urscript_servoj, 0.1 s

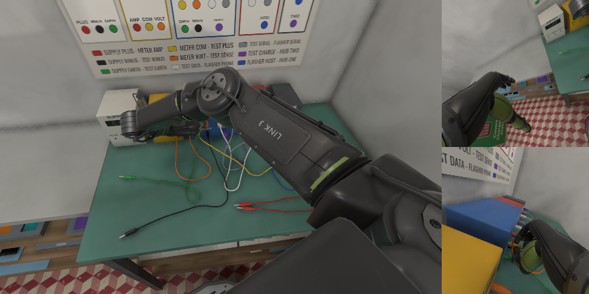R joints 88 0 -129 52 -106 108 -14, 577 -215 78, 26 -46 -85, -34 -87 37, 0, tips 13 37 106, 18 56 110, 6 45 62, -10 43 56, -22 42 51. L joints 111 96 -86 142 81 -81 47, 332 327 258, 0 0 -100, -100 0 0, 96, tips 15 12 123, 21 -106 124, 4 -106 125, -13 -107 122, -28 -104 102. Torso joints 461. Base. Head -29 49. Camera 88 -35 576, 57 -32 -76, -49 -87 0
servoj([1.5343, -0.0056, -2.2601, 0.9003, -1.8441, 1.8767, -0.2400]) # right
rq_move(255) # right
set_thumb([0.013, 0.037, 0.106]) # right
set_index([0.018, 0.056, 0.110]) # right
set_middle([0.006, 0.045, 0.062]) # right
set_ring([-0.010, 0.043, 0.056]) # right
set_little([-0.022, 0.042, 0.051]) # right
servoj([1.9349, 1.6727, -1.5086, 2.4733, 1.4191, -1.4138, 0.8134]) # left
rq_move(0) # left
set_thumb([0.015, 0.012, 0.123]) # left
set_index([0.021, -0.106, 0.124]) # left
set_middle([0.004, -0.106, 0.125]) # left
set_ring([-0.013, -0.107, 0.122]) # left
set_little([-0.028, -0.104, 0.102]) # left
set_torso([0.461])
set_base([0.000, 0.000, 0.0000])
set_head([-0.5097, 0.8639])

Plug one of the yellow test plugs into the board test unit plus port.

servoj([1.5291, -0.0099, -2.2637, 0.8714, -1.8500, 1.8653, -0.2651]) # right
set_thumb([0.020, 0.058, 0.093]) # right
set_index([0.024, 0.034, 0.093]) # right
set_middle([0.006, 0.045, 0.063]) # right
set_ring([-0.010, 0.044, 0.055]) # right
set_little([-0.022, 0.041, 0.051]) # right
servoj([1.9340, 1.6701, -1.5099, 2.4707, 1.4178, -1.4130, 0.8141]) # left
